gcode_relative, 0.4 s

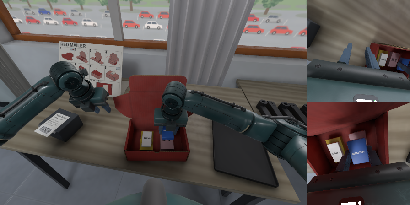R 449 -56 87, 14 1 -99, -2 -100 -1, 44. L 500 202 156, 35 -13 -93, -2 -99 13, 36. Base. Head 0 41. Camera 113 0 534, 75 0 -66, 0 -100 0

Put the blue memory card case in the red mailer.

T1 G91 G1 X0.0 Y-0.1 Z-41.0 A0.0 B0.0 C0.0 S41.7
